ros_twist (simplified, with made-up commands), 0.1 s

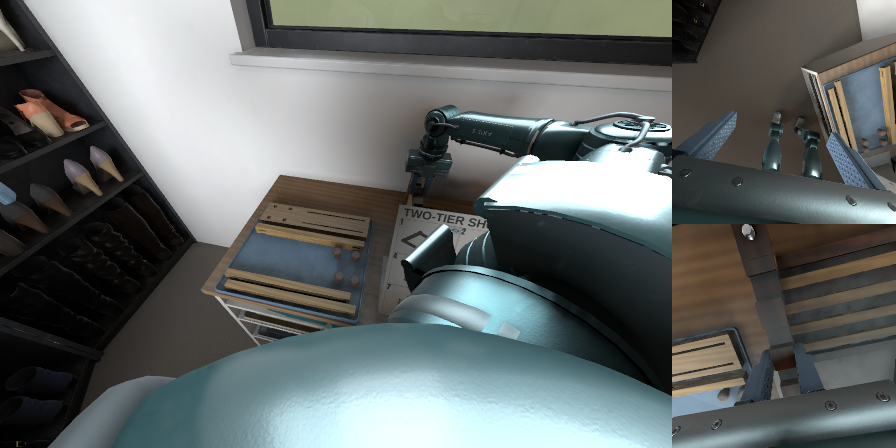R 323 -602 181, 0 0 -100, -81 -58 0, 26. L 526 169 436, 0 0 -100, 0 -100 0, 110. Base. Head -42 47. Camera 89 -53 611, 51 -46 -73, -67 -74 0

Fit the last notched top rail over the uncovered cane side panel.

right_twist: {linear: {x: 0.000, y: 0.000, z: 0.000}, angular: {x: 0.00, y: 0.00, z: 0.00}}
right_gripper: {position: 0.039}
left_twist: {linear: {x: 0.000, y: 0.000, z: 0.000}, angular: {x: 0.00, y: 0.00, z: 0.00}}
left_gripper: {position: 0.110}
cmd_vel: {linear: {x: 0.000, y: 0.000}, angular: {z: 0.00}}
head: {pan: 0.00, tilt: 0.00}
